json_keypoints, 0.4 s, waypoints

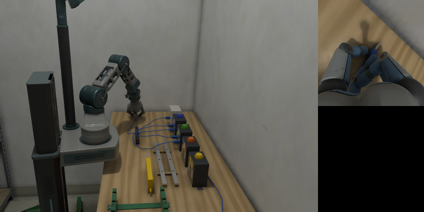R 388 584 19, 18 51 -84, 95 -32 0, 29, tips 0 -24 158, -23 0 99, 0 24 157, 10 0 138. Base. Camera 7 -1229 770, 28 90 -34, 96 -28 4
{"arm": {"points": [367.1, 522.0, 120.0, 364.9, 591.7, 19.3, 411.4, 575.8, 19.3], "thumb": [0.0, -23.7, 157.8], "index": [-23.0, 0.0, 98.6], "middle": [0.0, 24.4, 157.3], "ring": [10.0, 0.0, 138.2]}, "base": [0.0, 0.0, 0.000]}

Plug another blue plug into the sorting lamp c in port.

{"arm": {"points": [366.7, 522.0, 120.1, 378.7, 587.0, 19.4, 397.6, 580.3, 19.4], "thumb": [0.0, -15.7, 157.8], "index": [-23.3, 0.0, 98.9], "middle": [0.0, 6.9, 154.1], "ring": [11.5, 0.0, 137.1]}}
